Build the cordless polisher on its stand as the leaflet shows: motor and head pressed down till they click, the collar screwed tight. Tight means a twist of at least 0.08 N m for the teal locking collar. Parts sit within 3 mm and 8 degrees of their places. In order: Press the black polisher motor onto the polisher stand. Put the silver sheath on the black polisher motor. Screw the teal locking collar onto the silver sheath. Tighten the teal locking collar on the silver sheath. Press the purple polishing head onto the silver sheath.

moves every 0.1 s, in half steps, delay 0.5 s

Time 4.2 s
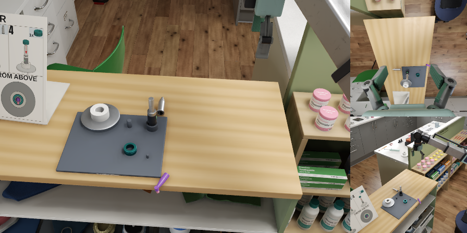C544 R548612422500600500494500400096e558566402

hold
R486506501
R464516506500502500460
R429532511500502500460
R399546516500504500460
R380556518500504500460
R370560520500504500460
R369562522500504500482
R369562522500506500500
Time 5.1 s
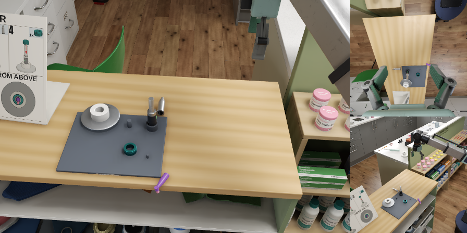C544 R545614423500600500493500400096e556566402

R370562520502506501500
R370564520502506501500
R373568520500506503500
R377572518
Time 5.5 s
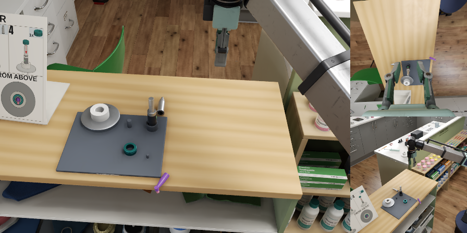C544 R525623425501600500491500400037e540573405

R399572516499504502500
R430568510
R464552506500502500500
R486530501
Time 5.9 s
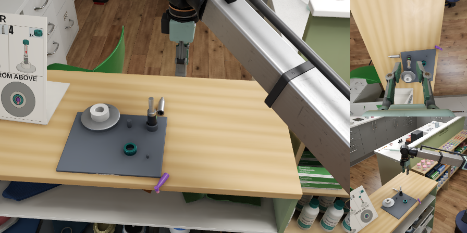C544 R503633429501600500488500401037e520582409

hold
hold
hold
hold
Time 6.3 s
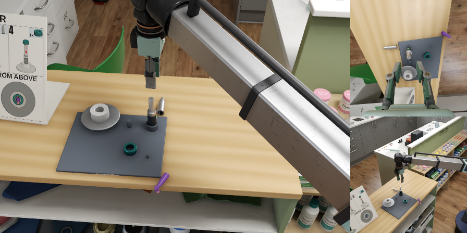C544 R487645431500600499486500401037e504592413

hold
R500524500
R503550500
R503578500
R503588500502500501500
R500580500
R500568500
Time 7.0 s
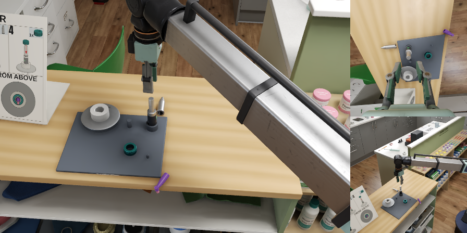C544 R486648431500600500485500401037e502596413

R500552500
R501540498
R500524500
hold
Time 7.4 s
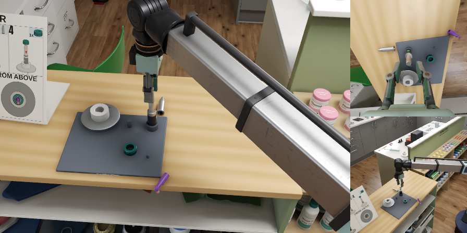C544 R487658431500600500485500401037e503605412

hold
R500500500500500500463
hold
hold
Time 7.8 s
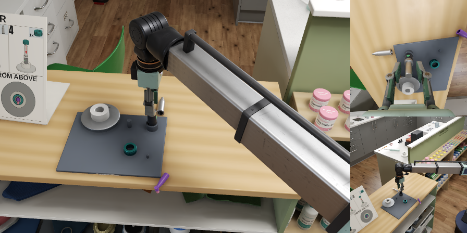C544 R487668431500600500485500401037e503614412

hold
hold
hold
hold
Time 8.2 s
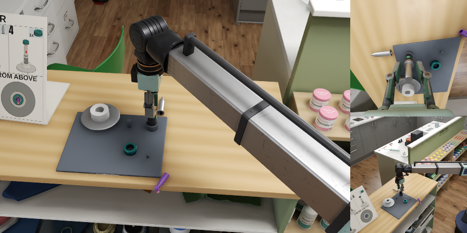C544 R487669431500600500485500401037e503615412

hold
R500480500
R499460502500498500500
R493438502500486500500
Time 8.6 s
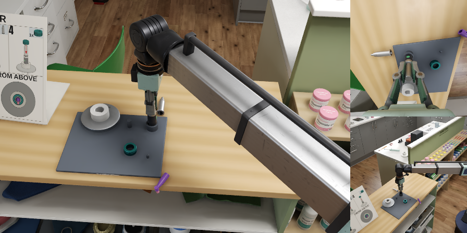C544 R487669431500600500485500401014e503615412

R482430503500470500500
R456438510500442500500
R428450516500418500500
R408466521500398500500
R397478522500388500500
R397488522500384500500
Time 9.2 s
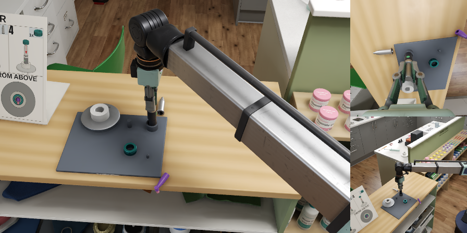C544 R487664431500600500487500401014e503610412

R396494523500384500500
R397502522500388500500
R401508520500398500500
R425520516500420500500
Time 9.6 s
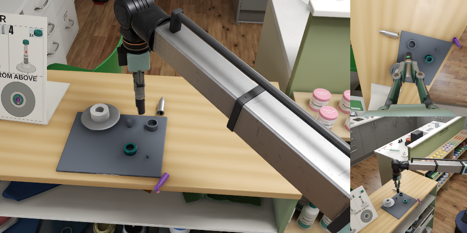C544 R477655433500600500527500404014e494602415

R450526511499444502500
R478522505499470502500
hold
R497504500
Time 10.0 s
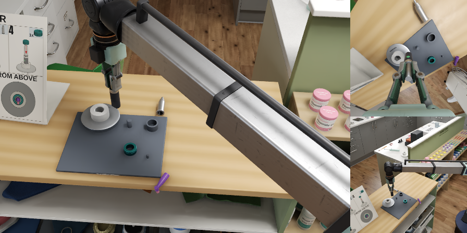C544 R459654437500600500581500441014e477600419

hold
hold
hold
hold
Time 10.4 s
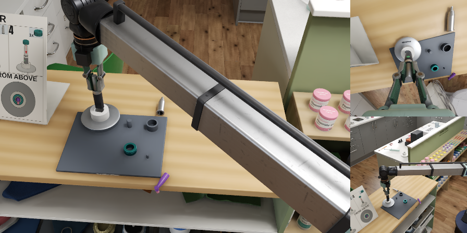C544 R449657439500600499597500475014e467604422

R502504501
R502510501502502501500
R502514501
R500514500
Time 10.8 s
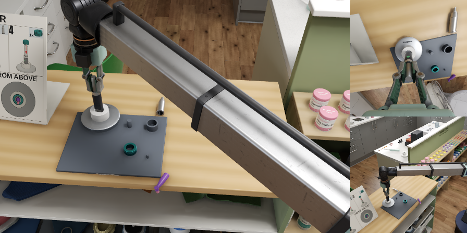C544 R449658439500600499597500477014e467604422

R500514500
R500514500
hold
hold
hold
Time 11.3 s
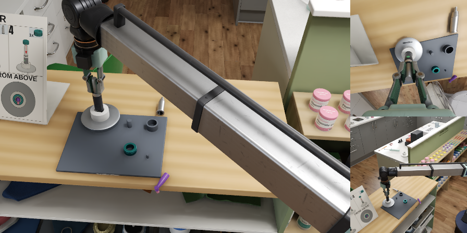C544 R449660439499600499597500476014e467605422

hold
R500508500
R500518500
R500524500
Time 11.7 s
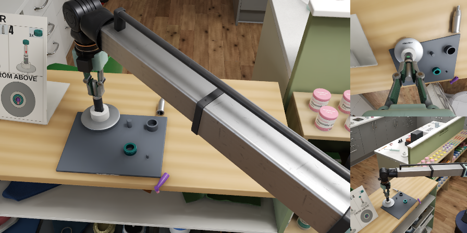C544 R449662439499600500597500476014e467608422

R500524500
R500522500
R500522500
R500526500
R497532500
hold
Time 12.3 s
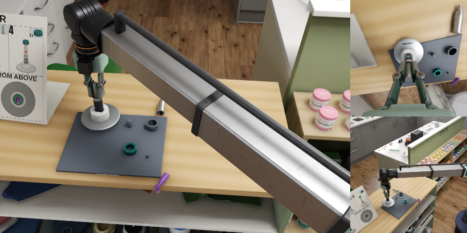C544 R449664439499600499597500476014e467610422

hold
R499530502
hold
hold
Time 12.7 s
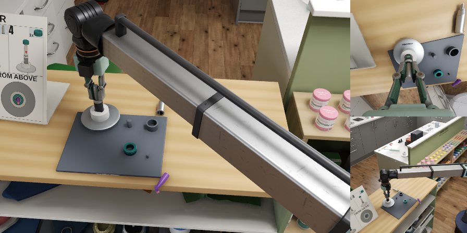C544 R449666439499600500597501476014e467611422

R500522500
R500514500
R500504500
R500498500
R500496500
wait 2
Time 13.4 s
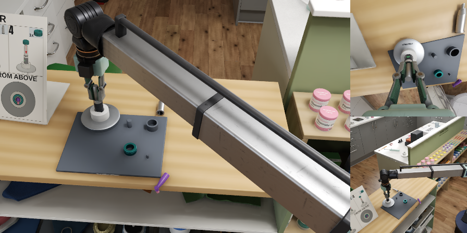C544 R449666439499600500597501476014e467612422

hold
R500496500500500500517
hold
hold
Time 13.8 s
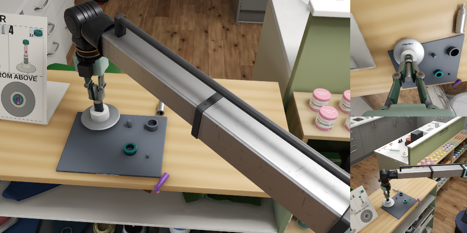C544 R449666439499600500597501476014e467611422

hold
hold
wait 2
R500478500
R500454500
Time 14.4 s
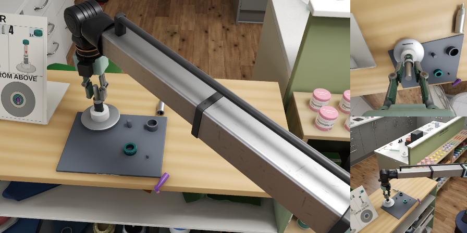C544 R449665439499600500597501476031e467611422

R504424501498498499500
R510412503496498499500
R525418510493496499500
R546436520492494501500
R576470531489492501500
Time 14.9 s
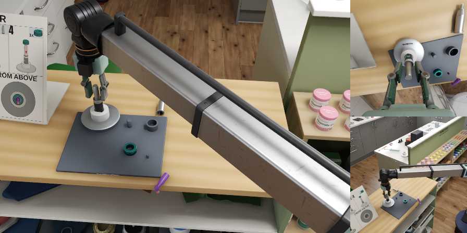C544 R449664439499600500597501476031e467610422

R599504537486490501512
R612534543483488502500
R617554544483488502500
R612568543482488503500
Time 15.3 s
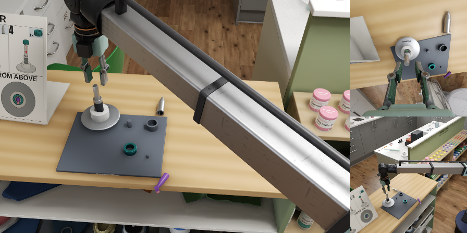C544 R451650440500600497597500477031e468598424

R610578543482488503500
R602586539482488503500
R592592536485488503500
R568588527487490503500
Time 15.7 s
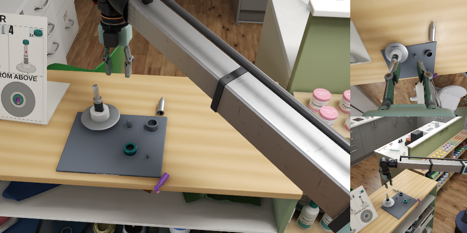C544 R467651447499599489599499483043e481597432

R546576517492494501500
R522548508
hold
hold
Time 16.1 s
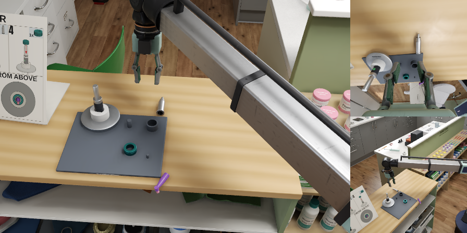C544 R485664454498598479600500490043e498609444

hold
hold
hold
hold
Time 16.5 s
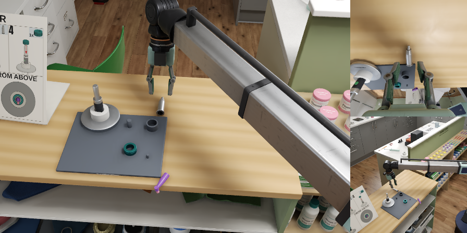C544 R492675457498597474600500494043e507621450

R499520494
R499538492
R499552486
R499552486
R500546487
R499536492
R499524494
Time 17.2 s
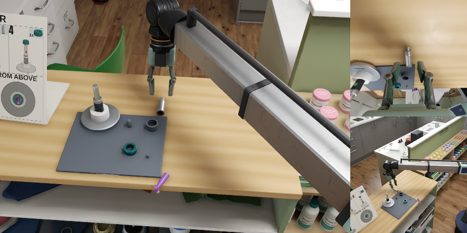C544 R493676457498597474600500494043e507622450

R500516497
hold
hold
R500502500500500500490
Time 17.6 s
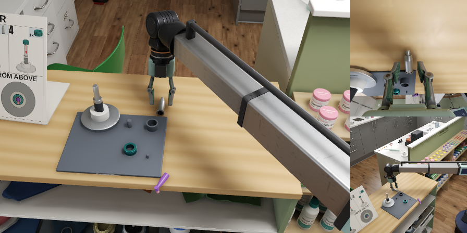C544 R492684454499597474600500494043e507630448

R500502500500500500490
R500502500500500500490
hold
R501504498500500500478
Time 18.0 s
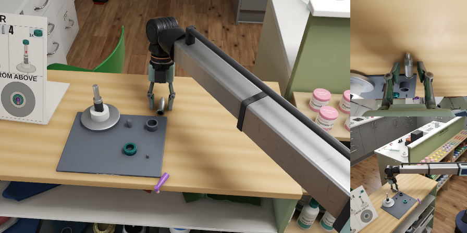C544 R492688454498597474600500494043e507633447

hold
hold
hold
hold
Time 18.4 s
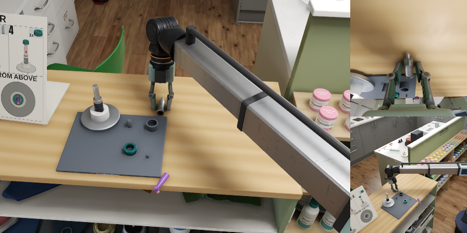C544 R492687454498597474600500494033e507632447

hold
hold
hold
R496480499507498504500
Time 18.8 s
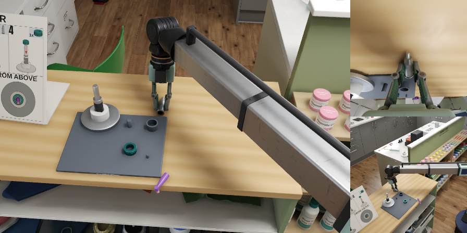C544 R493687454498597475600500494020e507632447

R487454497521496506500
R465424489544490513500
R444406480563486518500
R426406473577484519500
R422410472584482520500
R421418474589482518500
R421420474590482517500
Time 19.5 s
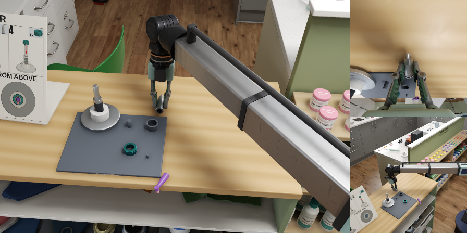C544 R491684453496598480600503495019e507630445

R419424473591484515500
R419424470592486513500
R416424467592488511500
R411424463592488508500
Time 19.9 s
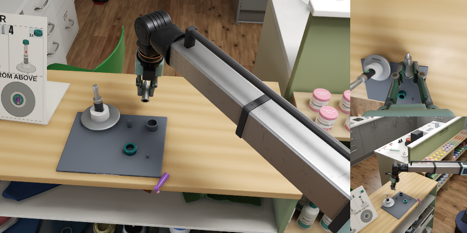C544 R480669449486597521599513508019e504617421

R409436462583490506500
R414452463571492504500
R435486472554496503500
R457512483539496503500
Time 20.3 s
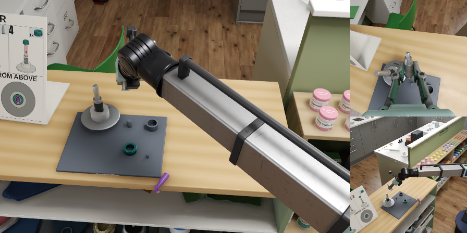C544 R467656445475573564596513523019e500616394

R479524491523498503500
R493516496512498502500
hold
hold
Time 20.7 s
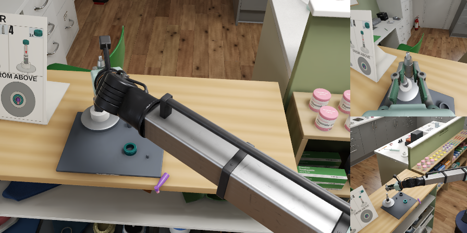C544 R453646439469536588595503532019e491625375

hold
hold
hold
R499502502
